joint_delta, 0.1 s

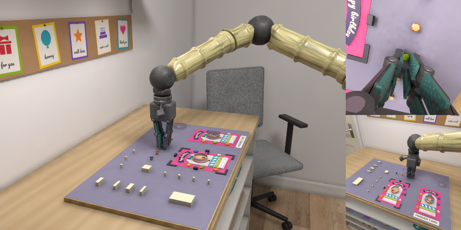R joints 114 22 61 90 114 72 -32, 802 -19 43, -1 0 -100, 100 -2 -1, 12. Torso joints 540. Camera 395 978 498, 33 -89 -31, -94 -35 -1

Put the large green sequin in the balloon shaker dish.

R511502505509506508505498
